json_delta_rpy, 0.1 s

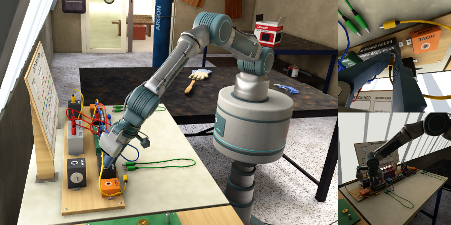R 663 434 75, 43 -14 -89, 47 88 9, 11. Base. Camera 630 1396 655, -15 -91 -38, -99 13 7

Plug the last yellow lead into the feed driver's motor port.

{"arm": {"position": {"x": -0.8, "y": 0.5, "z": -2.1}, "grip": 0.00}}
